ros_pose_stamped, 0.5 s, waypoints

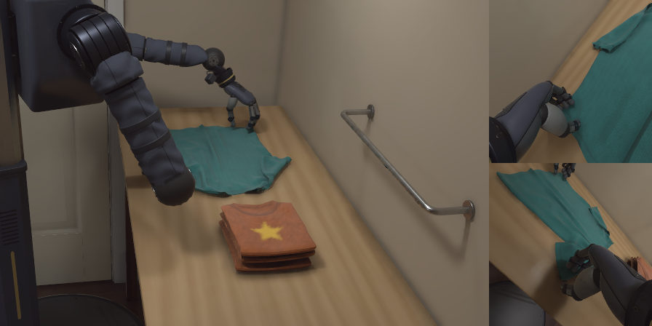R 277 -34 34, -10 1 -99, 99 -11 -10, 32, tips 15 23 124, 21 70 125, 4 71 125, -13 71 122, -28 72 109. L 656 134 32, 0 -1 -100, -73 69 0, 33, tips 15 -23 124, 21 -71 126, 4 -71 125, -13 -71 122, -28 -73 109. Camera -372 -1442 864, 49 74 -46, 85 -52 7
right_pose: {position: {x: 0.2775, y: -0.0341, z: 0.0343}, orientation: {x: -0.744, y: -0.666, z: 0.034, w: 0.038}}
right_gripper: {position: 0.0322}
right_thumb: {thumb_x: 0.0146, thumb_y: 0.0233, thumb_z: 0.1243}
right_index: {index_x: 0.0210, index_y: 0.0704, index_z: 0.1252}
right_middle: {middle_x: 0.0042, middle_y: 0.0705, middle_z: 0.1250}
right_ring: {ring_x: -0.0127, ring_y: 0.0709, ring_z: 0.1217}
right_little: {little_x: -0.0279, little_y: 0.0724, little_z: 0.1094}
left_pose: {position: {x: 0.6561, y: 0.1340, z: 0.0318}, orientation: {x: 0.395, y: -0.918, z: 0.003, w: 0.001}}
left_gripper: {position: 0.0332}
left_thumb: {thumb_x: 0.0152, thumb_y: -0.0228, thumb_z: 0.1245}
left_index: {index_x: 0.0208, index_y: -0.0710, index_z: 0.1256}
left_middle: {middle_x: 0.0037, middle_y: -0.0710, middle_z: 0.1253}
left_ring: {ring_x: -0.0126, ring_y: -0.0711, ring_z: 0.1217}
left_little: {little_x: -0.0280, little_y: -0.0730, little_z: 0.1088}

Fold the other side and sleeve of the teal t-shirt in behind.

right_pose: {position: {x: 0.2771, y: -0.0311, z: 0.0174}, orientation: {x: -0.744, y: -0.666, z: 0.034, w: 0.038}}
right_thumb: {thumb_x: 0.0148, thumb_y: 0.0231, thumb_z: 0.1243}
right_index: {index_x: 0.0209, index_y: 0.0699, index_z: 0.1252}
right_middle: {middle_x: 0.0042, middle_y: 0.0706, middle_z: 0.1250}
right_ring: {ring_x: -0.0127, ring_y: 0.0710, ring_z: 0.1217}
right_little: {little_x: -0.0279, little_y: 0.0725, little_z: 0.1094}
left_pose: {position: {x: 0.6563, y: 0.1336, z: 0.0170}, orientation: {x: 0.396, y: -0.918, z: 0.003, w: 0.001}}
left_gripper: {position: 0.0330}
left_thumb: {thumb_x: 0.0153, thumb_y: -0.0227, thumb_z: 0.1248}
left_middle: {middle_x: 0.0037, middle_y: -0.0711, middle_z: 0.1253}
left_ring: {ring_x: -0.0126, ring_y: -0.0705, ring_z: 0.1217}
